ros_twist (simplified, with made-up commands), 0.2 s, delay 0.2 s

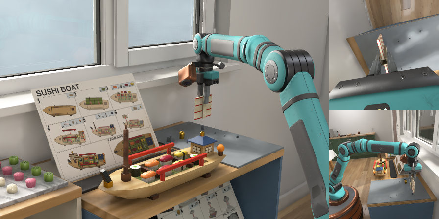R 930 -290 134, 0 0 -100, -99 -13 0, 17. Camera -448 1062 596, 74 -62 -25, -64 -77 2

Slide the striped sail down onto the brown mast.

twist: {linear: {x: -0.120, y: 0.169, z: 0.111}, angular: {x: 0.00, y: 0.00, z: 0.00}}
gripper: {position: 0.012}
